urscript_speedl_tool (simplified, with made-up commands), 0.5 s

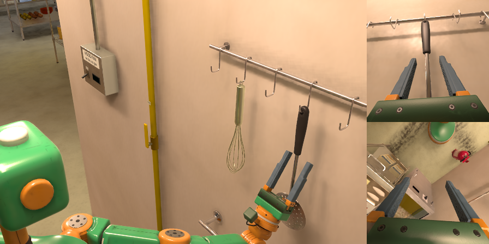R -43 599 281, 0 100 0, 15 0 99, 80. L 259 535 774, 46 -83 33, 58 0 -82, 50. Camera 1954, -1 48 88, 100 2 0

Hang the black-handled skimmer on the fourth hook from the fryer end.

right: speedl(in_tool([0.000, 0.001, 0.000, 0.00, 0.00, 0.00]), a=5)
right: rq_move(0)
left: speedl(in_tool([0.003, -0.002, 0.000, 0.00, 0.00, 0.00]), a=5)
left: rq_move(96)
